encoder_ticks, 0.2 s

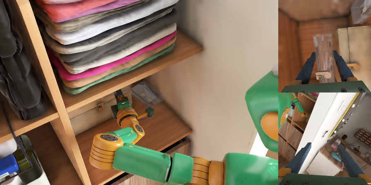R joints 88 107 -77 83 -11 93 -103, 291 -291 1292, 39 90 -18, 87 -29 40, 80. L joints 12 102 -49 112 -33 -56 -133, 435 491 1189, 87 50 -2, -2 -1 -100, 51. Torso joints 932. Camera -284 208 1891, 70 19 -69, 22 -98 -5
3054,3263,1168,2991,1923,3101,871,80,2185,3209,1486,3321,1678,1406,540,51,932

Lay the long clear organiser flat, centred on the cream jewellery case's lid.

3054,3264,1168,2991,1923,3102,870,80,2187,3173,1513,3275,1692,1427,504,47,932
